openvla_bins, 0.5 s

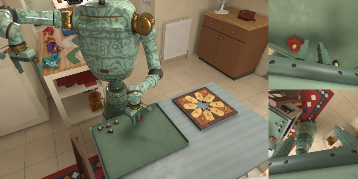R -515 -87 885, 4 78 63, -96 -13 23, 110. L 9 181 1046, 5 77 64, -67 50 -55, 26. Base. Camera 1670, -5 -77 -63

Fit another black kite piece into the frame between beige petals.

128 128 128 128 128 128 255 37 128 134 129 133 131 60 128 128 128
